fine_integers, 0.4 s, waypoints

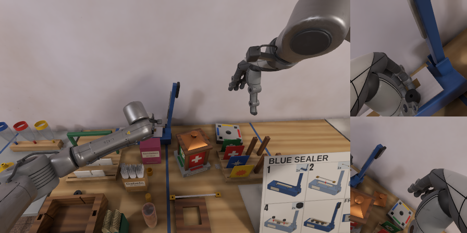R 509 -238 410, 0 0 -100, 100 0 0, 104, tips 9 -10 133, 25 112 135, 7 113 135, -11 113 131. L 717 59 87, -1 0 -100, -99 14 1, 18, tips 16 -35 133, 25 -71 135, 6 -67 135, -10 -43 65. Base. Head -6 40. Camera 140 -9 669, 76 -7 -65, -10 -100 0
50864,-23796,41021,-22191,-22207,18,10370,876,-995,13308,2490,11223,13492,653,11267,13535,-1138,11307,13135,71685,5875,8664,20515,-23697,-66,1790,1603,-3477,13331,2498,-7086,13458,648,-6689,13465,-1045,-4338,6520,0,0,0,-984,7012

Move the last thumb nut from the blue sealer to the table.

50886,-23901,40989,-22193,-22209,24,10370,876,-994,13308,2491,11222,13493,654,11266,13535,-1140,11305,13136,71792,5671,8753,26391,-17090,-8,294,1621,-5174,12810,2404,-6359,13269,628,-5851,13118,-1047,-4470,6119,-8,6,4,-984,7012
